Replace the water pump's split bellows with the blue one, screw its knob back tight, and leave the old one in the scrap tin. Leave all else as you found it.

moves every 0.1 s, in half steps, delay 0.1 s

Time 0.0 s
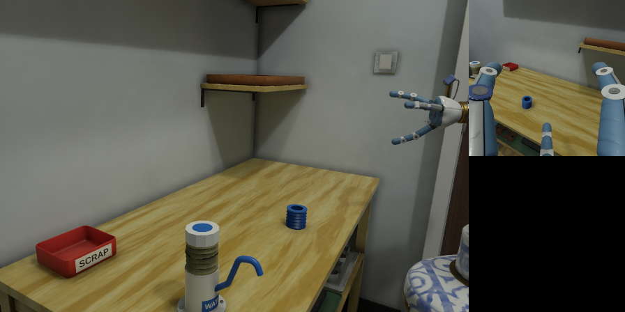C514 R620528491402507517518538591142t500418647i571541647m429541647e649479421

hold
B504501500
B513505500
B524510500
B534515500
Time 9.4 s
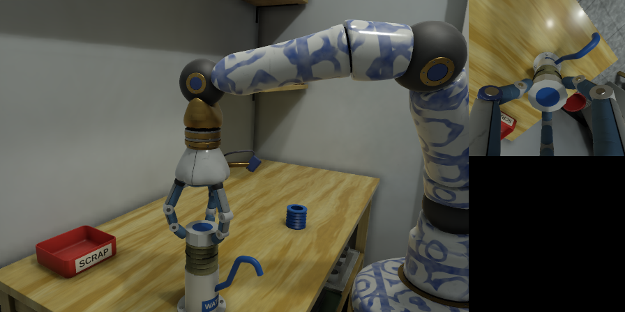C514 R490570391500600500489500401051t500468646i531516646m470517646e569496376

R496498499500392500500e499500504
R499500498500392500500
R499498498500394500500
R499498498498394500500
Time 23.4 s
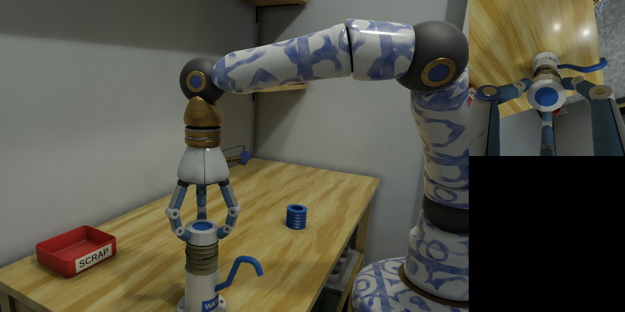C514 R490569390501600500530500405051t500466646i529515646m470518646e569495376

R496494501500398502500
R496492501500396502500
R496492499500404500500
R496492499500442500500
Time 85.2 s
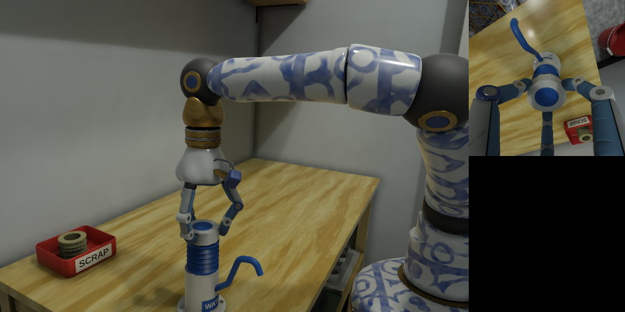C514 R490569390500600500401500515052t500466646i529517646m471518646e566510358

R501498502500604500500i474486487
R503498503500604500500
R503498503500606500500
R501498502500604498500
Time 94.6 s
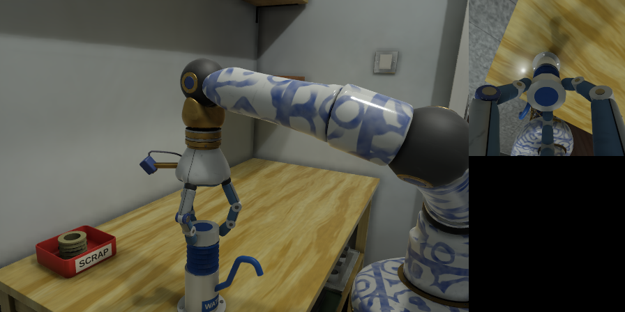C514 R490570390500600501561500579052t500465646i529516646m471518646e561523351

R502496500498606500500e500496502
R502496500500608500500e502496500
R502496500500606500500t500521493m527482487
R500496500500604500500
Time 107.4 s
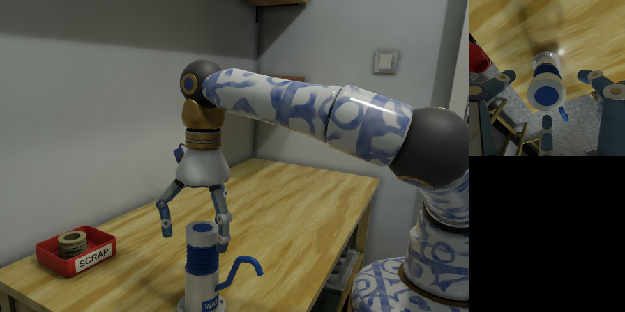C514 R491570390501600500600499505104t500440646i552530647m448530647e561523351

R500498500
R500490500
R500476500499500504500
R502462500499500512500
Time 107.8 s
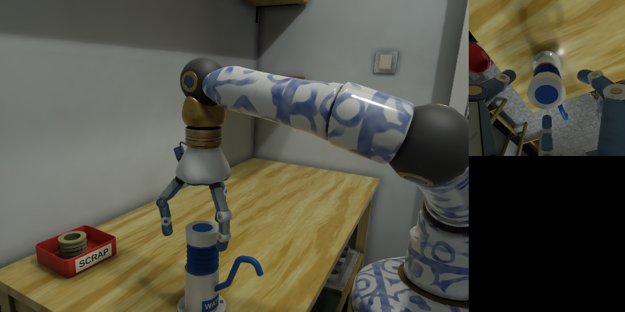C514 R490568390500600500600500505104t500440646i552530647m448530647e561522351

R508448502496500524500
R516440504494500542500
R521438505493500554500
R530440503492500558500
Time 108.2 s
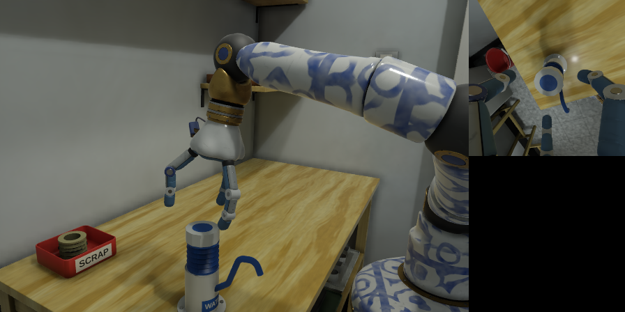C514 R492556390471596496596529504104t500440646i552530647m448530647e576514346

R530442503492500560500
R528444505494500558500e594498469
R521452505494502550500e574506475
R514466503495502536500e549506483
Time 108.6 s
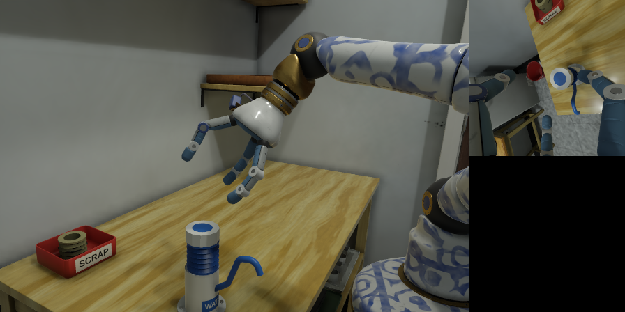C514 R497543391434574491575567501104t500440646i552530647m448530647e596512340

R508478502499500522500e527504490
hold
R498498500500500502500
hold
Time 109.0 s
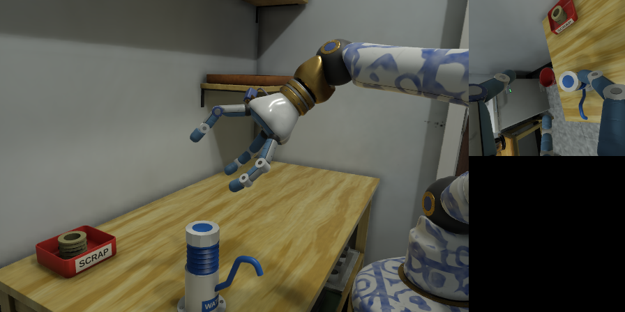C514 R498540391426567490567574501104t500440646i552530647m448530647e600512339

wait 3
R500502500
R500504500
hold
hold
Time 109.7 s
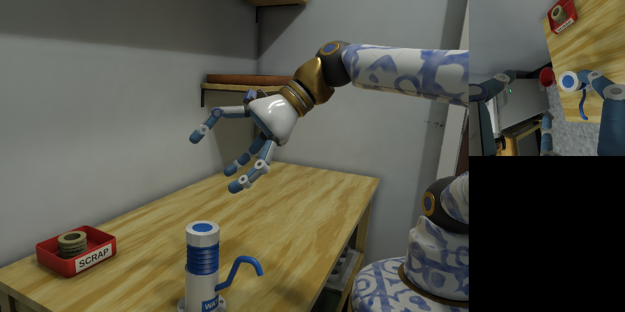C514 R498541391427567490567574501104t500440646i552530647m448530647e600512339

hold
hold
hold
hold
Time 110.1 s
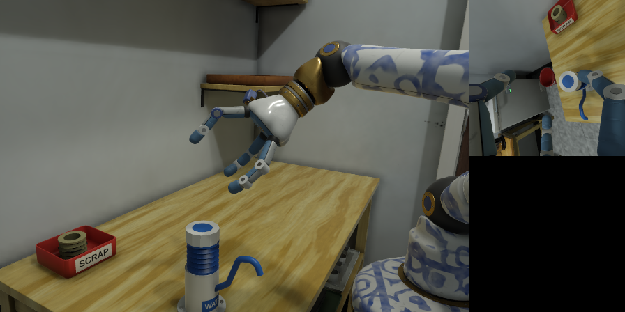C514 R498541391427567490567574501104t500440646i552530647m448530647e600512339

hold
hold
hold
hold
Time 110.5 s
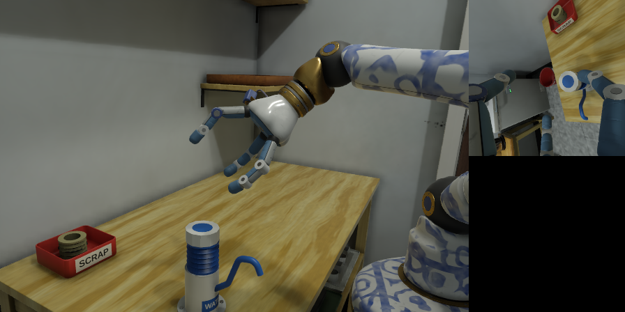C514 R498541391427567490567574501104t500440646i552530647m448530647e600512339

done
